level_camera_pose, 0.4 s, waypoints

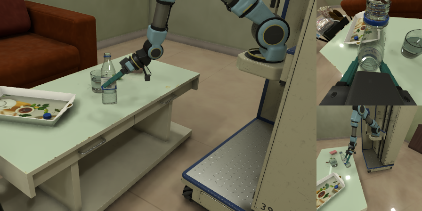R -184 520 1147, -76 63 -15, 8 32 94, 54. Camera 630, 3 47 88, 100 -6 0
R454630537424563485508532594054

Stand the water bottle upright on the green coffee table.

R456630535419559501507507599052
